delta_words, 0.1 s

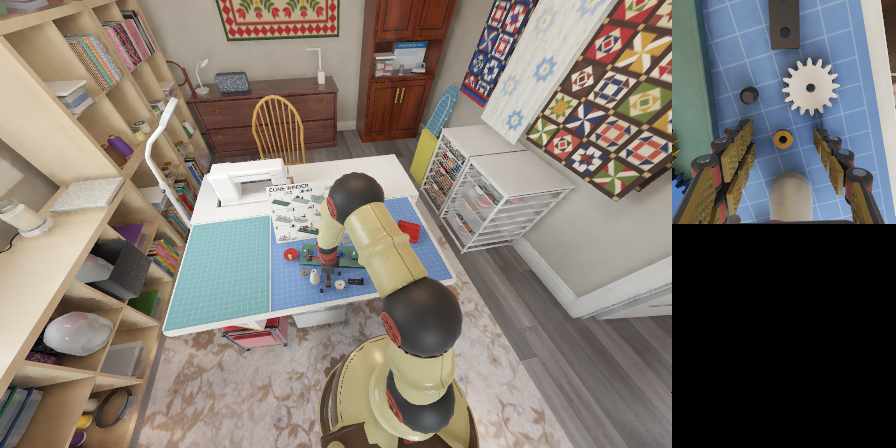R -30 965 475, 0 100 0, -5 0 -100, 62. Camera 988, 0 77 64, 100 0 0

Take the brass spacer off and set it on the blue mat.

R up 6 away 1
